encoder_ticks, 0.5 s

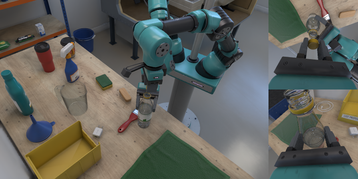R joints -27 41 101 20 -27 -34, 730 42 161, 86 40 -32, 42 -91 0, 61. L joints -26 50 46 -18 93 161, 728 50 293, 0 0 -100, -72 -70 1, 30. Camera 1229 292 841, -59 -37 -72, -56 83 3
1741,2518,3192,2272,1739,1666,61,1747,2613,2574,1848,3110,3880,30

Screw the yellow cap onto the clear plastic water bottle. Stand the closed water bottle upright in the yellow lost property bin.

1740,2516,3194,2273,1736,1667,55,1747,2689,2443,1840,3204,3868,0
